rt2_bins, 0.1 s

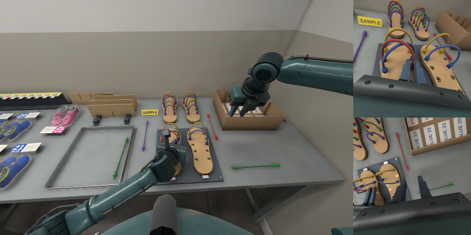R 508 -268 202, 28 -2 -96, -8 -100 -1, 30. L 496 -35 60, 84 -27 -48, -30 -95 1, 11. Base. Camera 112 -5 540, 75 -5 -66, -7 -100 0

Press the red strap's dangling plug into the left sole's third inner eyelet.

0 128 128 128 128 128 128 186 128 128 127 128 128 128 254 128 128 128
